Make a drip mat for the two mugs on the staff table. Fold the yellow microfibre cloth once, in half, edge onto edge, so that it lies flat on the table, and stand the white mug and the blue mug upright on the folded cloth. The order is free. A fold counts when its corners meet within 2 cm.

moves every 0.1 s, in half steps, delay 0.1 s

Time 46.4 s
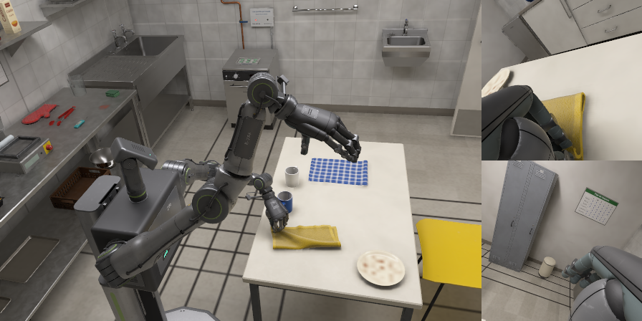C534 R548649473525596511590481461114t518487647i525624648m505625649r485625645l467623622e469675461 L514856613500600500449500586000t516457648i522438650m505440649r485441645l467439630e431809679

Lt501516500i502486499m500478501r500477500l500478500
Lt501518501i501481499r501484500l501486500
Lt500510501i501487499m500493500l501492499
Li500494500r500498500
hold
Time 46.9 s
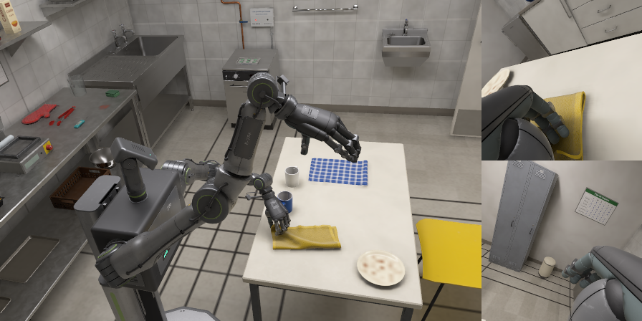C534 R548649473525596511590481461114t518487647i525624648m505625649r485625645l467623622e469675461 L514856613500600500449500586037t518472648i525417649m505417649r485417645l467416630e431809679

Lt500499500
hold
L498484500
L498458500
L511436495500502500500
L538428487500506500500
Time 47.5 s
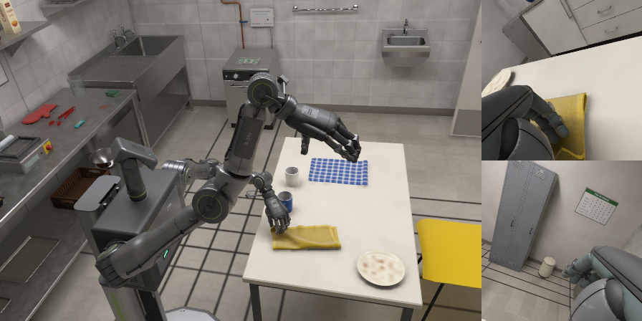C534 R548649473525596511590481461114t518487647i525624648m505625649r485625645l467623622e469675461 L514853613500600500449500586037t518471648i525417649m505417649r485417645l467415630e432807680

L571440478500510500500
L602460471500514500500
L619480467500514500500
L627490463500514498500
L627494463500514498500
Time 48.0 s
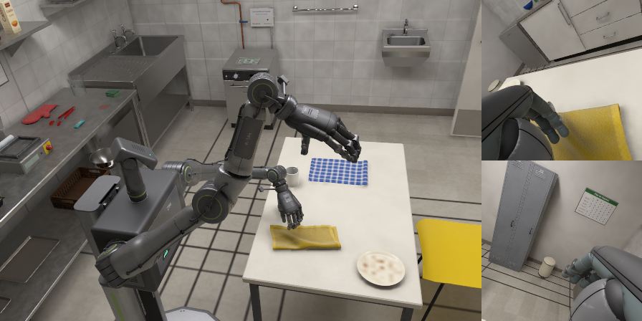C534 R548650473525596511590481461114t518487647i525624648m505625649r485625645l467623622e469676461 L531844608499600500456500590037t518471648i525417649m505417649r485417645l467415630e449808674

L627494463501514498500
L627494463501514498500
L629496462501514498500
L625498463501514498500
L621502464501514498500
